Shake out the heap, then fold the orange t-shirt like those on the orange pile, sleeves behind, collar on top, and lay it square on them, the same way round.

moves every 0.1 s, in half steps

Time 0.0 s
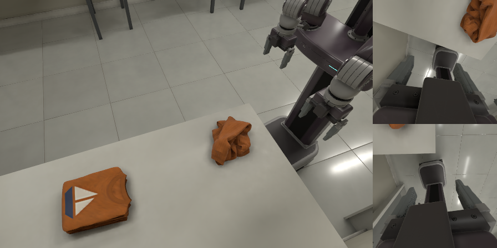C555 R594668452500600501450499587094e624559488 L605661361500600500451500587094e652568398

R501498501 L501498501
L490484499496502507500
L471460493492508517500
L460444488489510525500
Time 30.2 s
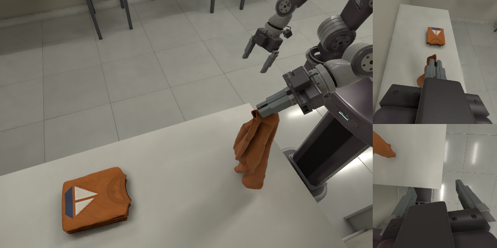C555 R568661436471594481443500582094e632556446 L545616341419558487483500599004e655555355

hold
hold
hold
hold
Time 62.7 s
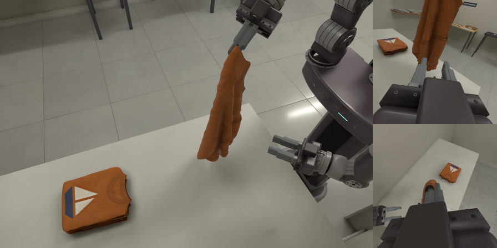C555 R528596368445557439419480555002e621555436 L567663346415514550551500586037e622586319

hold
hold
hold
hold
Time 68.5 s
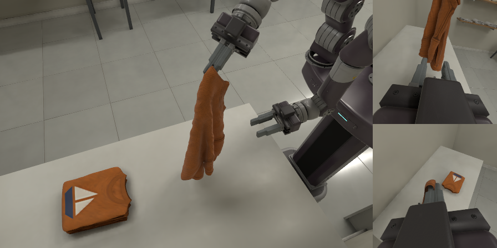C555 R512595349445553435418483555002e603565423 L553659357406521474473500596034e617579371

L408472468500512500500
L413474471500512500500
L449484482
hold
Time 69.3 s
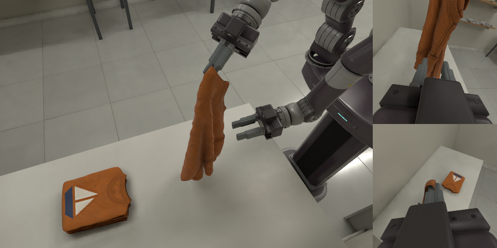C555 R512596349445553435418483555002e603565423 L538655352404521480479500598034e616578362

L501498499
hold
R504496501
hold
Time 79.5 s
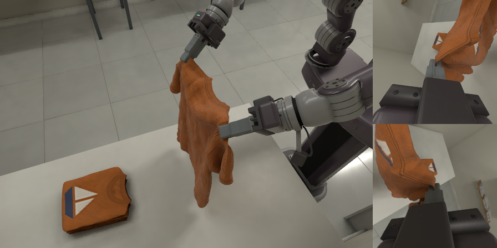C555 R498612383442558443433426493002e598566435 L520612323418557508556574537002e631564342

R489450506 L497448489
R497480503499500501500 L501480496
hold
hold
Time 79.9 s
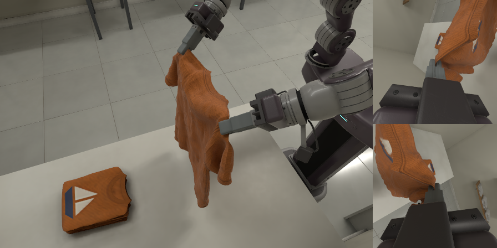C555 R497608384442557442434426493002e598566435 L519608322418557507556575536002e631564342

L501498501
hold
R503498500
hold
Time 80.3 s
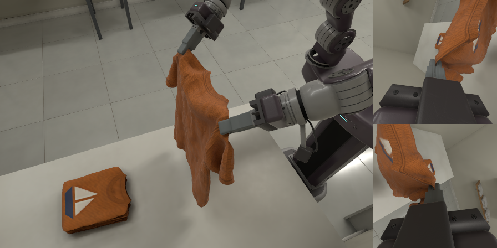C555 R497608384442557442434426493002e598566435 L519608322418557507556575536002e631564342

hold
R503498500
hold
hold
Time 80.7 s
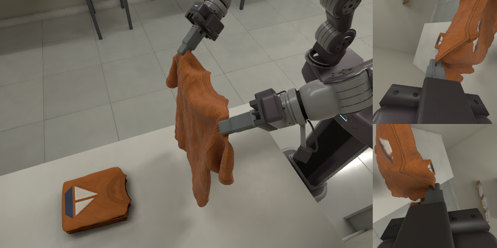C555 R497608383442557442434426493002e598566435 L519608322418557507556575537002e631564342

R474574490 L475574491503500500500
R451638483 L452640484
R457612485 L458610484
R489524498 L490522493
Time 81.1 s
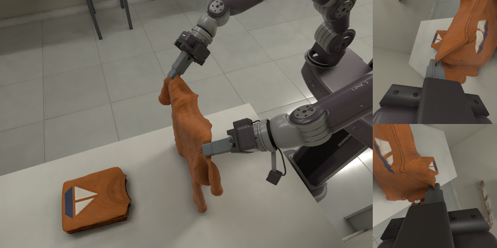C555 R489629380442558442433426493002e588575432 L511629319419558508556574538002e621572338

R536402514 L535400512
R565320523 L564320522
R555366520 L555366517
R512470505 L514468502
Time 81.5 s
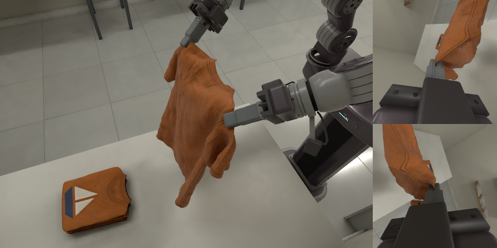C555 R499602384441556442434425494002e599565435 L521602323418557507555575537002e632564342

R458598484 L458598487501502499500
R433676475 L434676478
R454632486 L455632481
R494530500 L497528495499498501500
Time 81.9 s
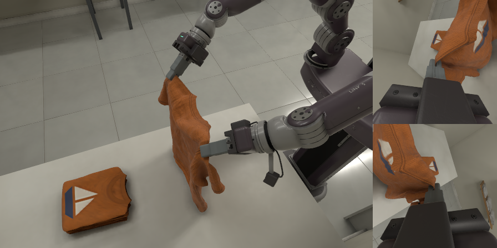C555 R488629380442558442433426493002e588575432 L510629319419558509557573538002e621573338

R536396514 L536396511
R553320518 L552320520
R538370515501500499500 L537370509
R503470503 L504470498
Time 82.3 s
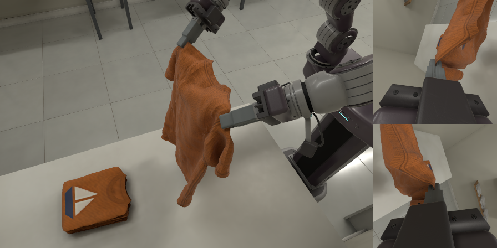C555 R497602384441557442434425493002e596566434 L519602322418557508555575537002e630565341

R465594488 L467594489
R454666483 L454666486
R473626492 L472624489
R499542501 L500542497
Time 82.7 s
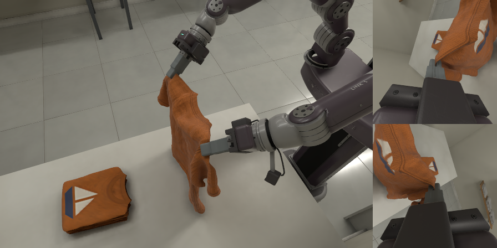C555 R488627380442558442433426493002e588574432 L510627319419558509556574538002e622572338

hold
hold
hold
hold
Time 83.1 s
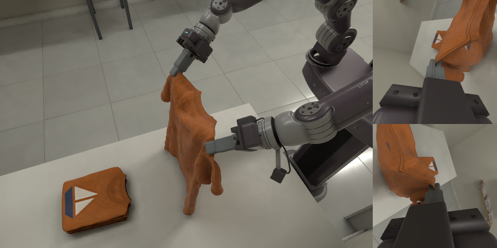C555 R491626381442557442433426493002e589574432 L513627320418557508556574537002e622572338

R494504497 L494504497
R497502500 L497500500
R500500500 L501498501
R500500500 L501498501
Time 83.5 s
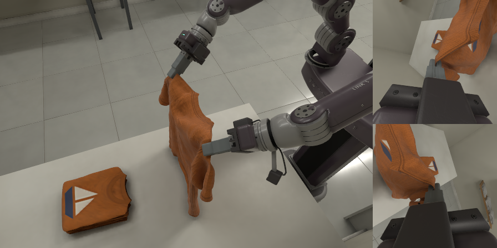C555 R489627381442557442433426493002e588575432 L511627320418557508556574537002e621572338

hold
hold
hold
hold
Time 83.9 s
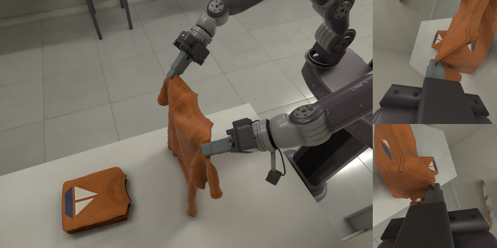C555 R489628381442557442433426493002e587575432 L511628320418557508556574537002e621573338

hold
hold
hold
hold
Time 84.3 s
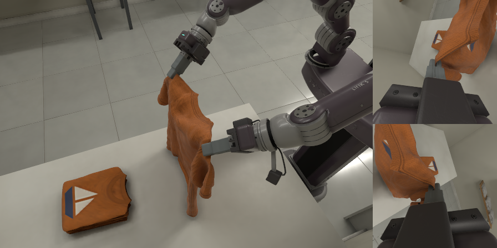C555 R489628381442557442433426493002e587575432 L511627320418557508556574537002e621573338

hold
hold
hold
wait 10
R477500498500502503500 L481502485497498500500
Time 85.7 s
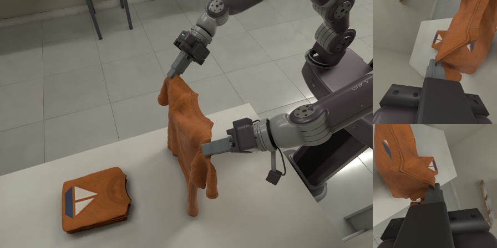C555 R489628381442557442433426493002e587575432 L511627320418557508556574537002e621573338

R449504494502504504500 L456504471495498503500
R434508492503504505500 L444508463495496503500
R439508493502504507500 L447506463495496503500
R467500498500502506500 L471500479
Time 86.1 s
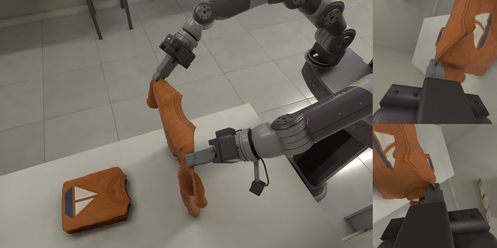C555 R476630379439557445435424493002e578584429 L500630313418557504555576536002e612583334

R494494500 L497494495497498503500
hold
hold
hold
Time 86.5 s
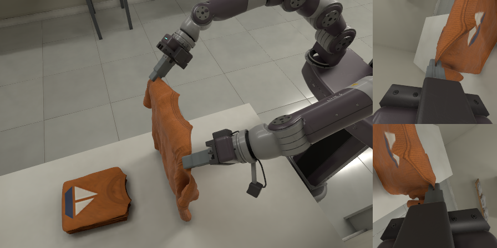C555 R475629379438556445436423494002e577585429 L499629312417556503553577535002e612583334

hold
R503498500
R507494504 L507496501
L509494502
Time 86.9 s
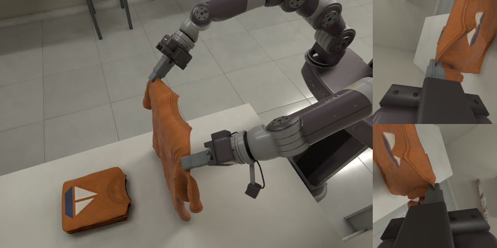C555 R475629379438556445436423494002e578585429 L499629312417556503554577535002e612583334

R506496503
hold
hold
hold
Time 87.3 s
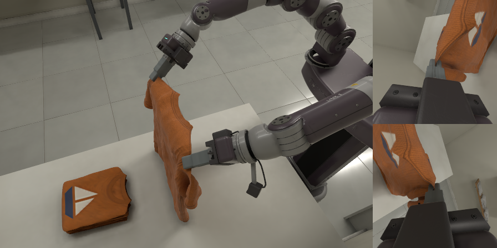C555 R475629379438556445436423494002e578585429 L499629312417556503554577535002e612583334

L504496501
hold
hold
hold
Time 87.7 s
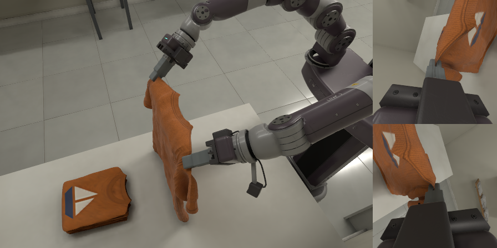C555 R475629379438556445436423494002e578585429 L499629312417556503554577535002e612583334

hold
hold
hold
hold
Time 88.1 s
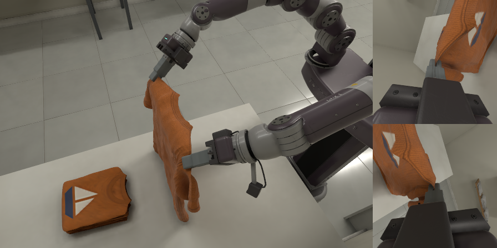C555 R475629379438556445436423494002e578585429 L499629312417556503554577535002e612583334

R504498501
hold
hold
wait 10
R501500501 L503500500
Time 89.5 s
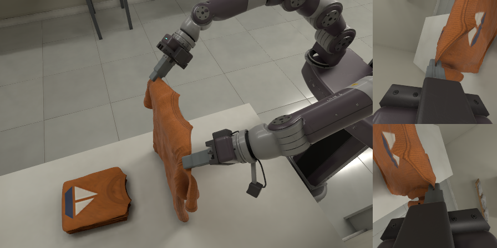C555 R475629379438556445436423494002e578585429 L499629312417556503554577535002e612583334

R491508498499500501500 L491508495500500503500
R478518494497500503500 L480518490500500506500
R470524492497500506500 L472524486500502506500
R473524494497500506500 L477524487500502506500
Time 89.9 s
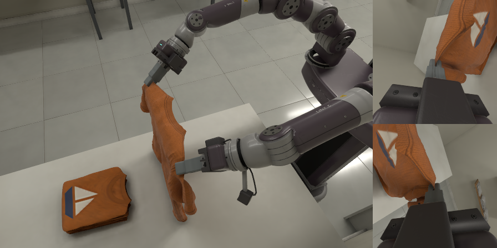C555 R470634378437554444438422495002e574591428 L494633309416554504552578535002e608589332

R500522503 L501522499
R528524511 L528524511
R542524516 L542524516
R543526515 L543526515
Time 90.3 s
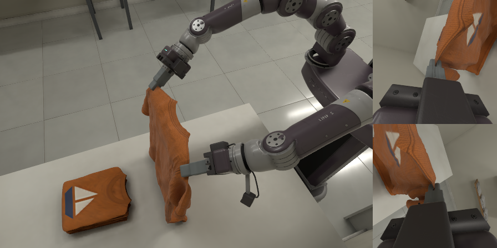C555 R475639380436553444439421495002e576589429 L499639311415552504550579535002e610587332

R539530513 L540532512
R536532514501500499500 L537534512
R540536515 L542538516500500497500e512482505
R548540516503500497500 L548540519e510482507
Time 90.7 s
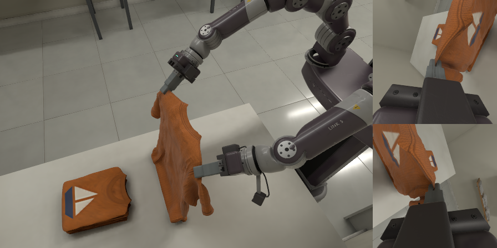C555 R483647383437553444438422495002e580586431 L507647314415553504551578536002e613582334

R551542518 L551540518498500496500e509486505
R551542518503500497500 L551544518e507492504
R549544517503500497500 L549544517500500497500
R548544516503498497500 L548544516500500497500
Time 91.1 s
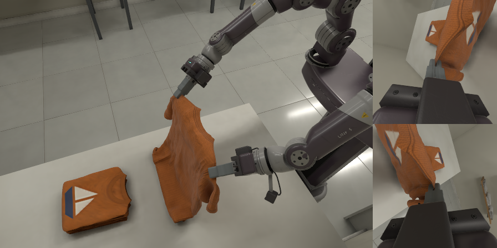C555 R494657387438556445436423494002e586586432 L518657318417555503552577536002e616579335

R548542516503498497500 L549542517498502496500
R549542517503500497500 L548542519500502494500
R549542517503500497500 L548542519
R549542517503500497500 L549544517500500497500
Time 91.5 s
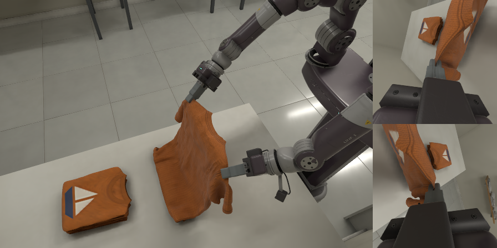C555 R504667390439558446435425492002e590587434 L528666321418557504555576535002e617579335

R549544517504500498500 L549544517500500497500
R548544516503500497500 L548542519500500497500
R549544517503500497500 L548542519500500497500
R548542519503500497500 L548542519500500494500
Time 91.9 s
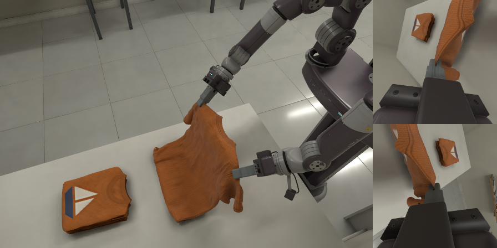C555 R514677394440560447433426491002e595590435 L539676325420559503557575535002e618581336

R548542519503500497500 L549544517
R548542516503500497500 L548544516500502497500
R546542514503500497500 L545540516500502497500
R546540514503498497500 L545540516500500494500
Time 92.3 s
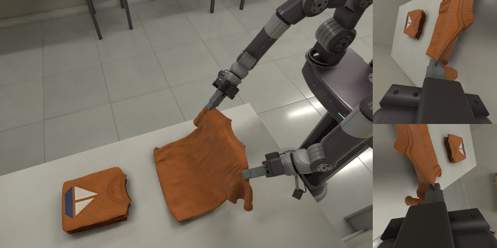C555 R523685397441562448432427490002e598594437 L548685328421561504559573535002e617584335

R545538516503498497500 L545538516
R543538517503500497500 L545538516501500496500
R545538516503500497500 L543538517501500496500
R543538515503500497500e499512501 L545538516498500496500
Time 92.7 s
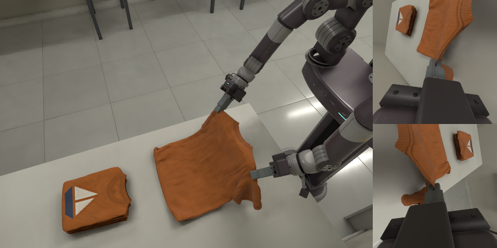C555 R534695401443565449430429488002e601597438 L558695332424564503561571535002e615589335

R543538515503500497500e492510500 L545540516498500496500
R545540516504500498500e487512499 L542538516
R545540516504500498500e487512499 L545540516500500497500
R545538516503500497500e484514499 L545538516501502496500
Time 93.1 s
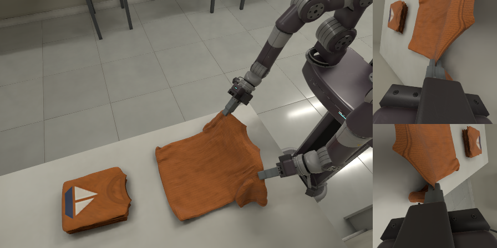C555 R542703404444566450429430487002e598599438 L567703335425566503563570535002e613595334

R542538516503500497500e484516499 L543538515501500496500
R545538516503500497500e483520501 L545538516498500496500
R551538518504500496500e489520501 L549536517500500494500
R552534520504500496500e490518502 L553534518500500494500
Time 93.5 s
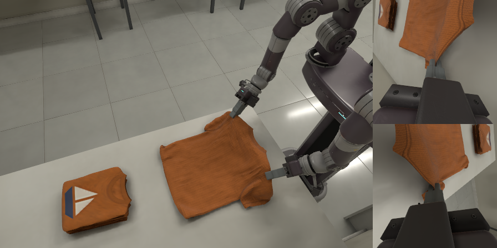C555 R552711408446569452427433485002e595603438 L576711339427569503565567535002e611603333

R555532520504500496500e487520502 L555532520500500494500
R555532520504500496500e489522503 L555532520500500494500
R555534520504500496500e482526502 L555534520500500494500
R552532517504500496500e480526504 L551532518500500494500
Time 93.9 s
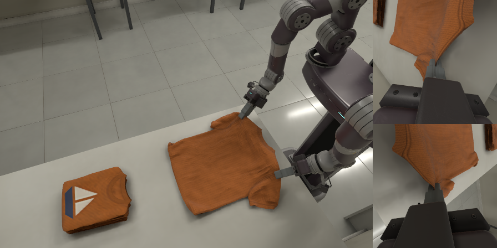C555 R565719412448572454425436484002e592608439 L589719343431572503568564535002e610611334

R530518511503500497500e490516502 L530518511
R512506505e499506501 L513506504
Re500500500
hold
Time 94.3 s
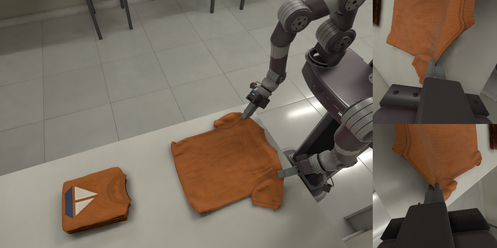C555 R568721413449573455424437483002e591610439 L592721344431573503569564535002e610615334

hold
L501498501
R503496500
R504496501
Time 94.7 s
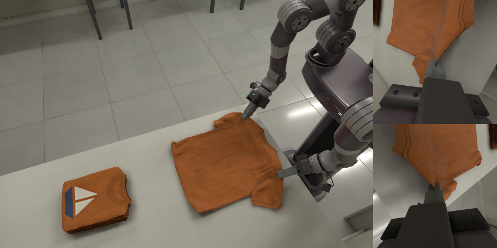C555 R568721413449573455424437483002e591610439 L592721344431573503569564535002e610614334

hold
R501498501
hold
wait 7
R507508501 L507508501500500497500
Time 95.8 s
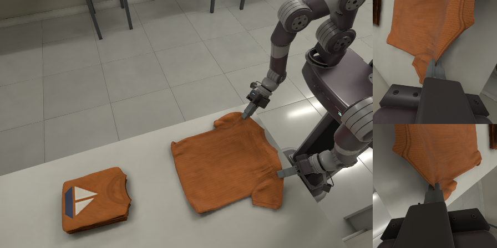C555 R568721413449573455424437483002e591610439 L592721344432573503569563535002e610614334

R513518504501500499500 L513518504
R512522505e483524501 L514522505
R512522505 L514522505500500497500
R514522505501500499500 L514520505
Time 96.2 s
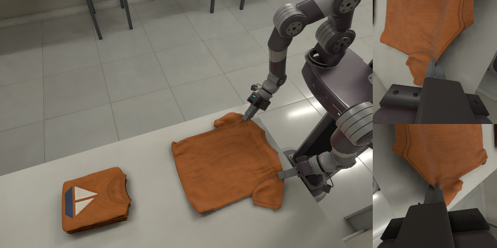C555 R570726414450574455424438483002e589615439 L595727345433574503570562535002e609619334

R514520505 L514518505
R509512502 L510510504499500499500
hold
hold
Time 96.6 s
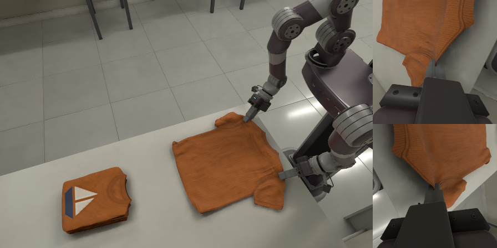C555 R572729415450574455424438482002e588618439 L596729346434575502571562534002e609622335

R501498501
hold
hold
L503498500
hold
L503498500
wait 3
R503498500503500500510 L501496501500500500510
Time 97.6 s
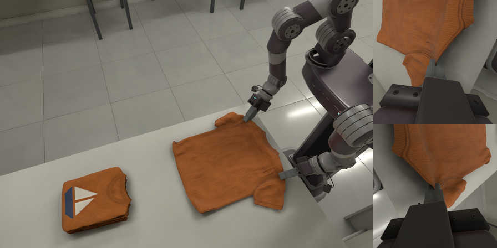C555 R572729415450574456424438482002e588618440 L597728346434575502571562535002e609622335

R503496500503500500516 L501494501501502499515
R501492499501500499500 L501494501
R501492501503500497500 L503494500501500499500
R509490505507500493500 L510490501500500492500
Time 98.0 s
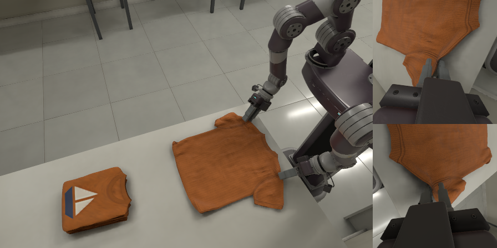C555 R572728415451576457423439481018e589616438 L597728346434575503572561535017e609621334

R518488510509500490500 L519486503499500486500
R520486510511500488500 L524486506499500483500
R520484510512500487507 L523484504499500480507
R520478510515500484500 L521478503499500477500
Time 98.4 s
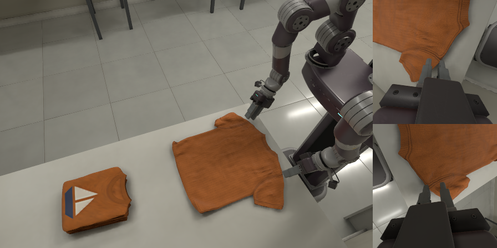C555 R576724417459584465417450476025e590608437 L602724347446584503580550534024e609612337

R519472509516500482505 L520472502499500477512
R518468510517500481500 L521468503500500476500
R516466509516500482503 L519466503499500475504
R506466505512500489500 L510466498496500483500
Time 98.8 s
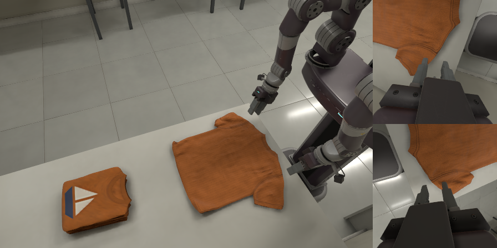C555 R579717419471592475411464471033e594596434 L605717347462592502587535534033e611598341

R496466502508500497503 L497466495495500493503
R490464499507502501500 L491466492493498496500
R490464499507502501504 L493466493493498496503
R489466501507502501500 L493464493494498497500
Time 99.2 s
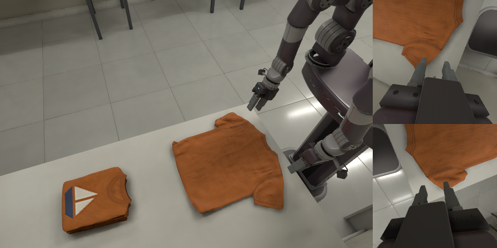C555 R577710419471594481411466470040e599587433 L604710345465594497588534533039e616588345

R492468500507500501500 L493466493494498497500
R494478500 L496480496
Le497494500
hold
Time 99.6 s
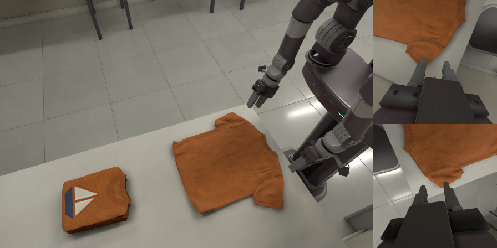C555 R576706419470594483411466469040e602583432 L603706344466594495588534533039e618583347

hold
hold
R503498500 L503498500
R506496500503500494500 L505494497501500493503
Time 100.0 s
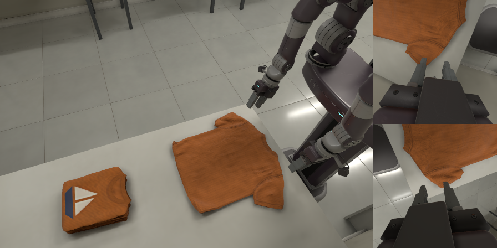C555 R576706419471594484411467469040e602583432 L603706344467594495588533533039e618583346

R508490500509502484500 L511490494502500480500
R511486499513502477503 L515486489504500471504
R511484499514500472500 L515484489505500470500
R510486501513500477500 L514486491504500474500
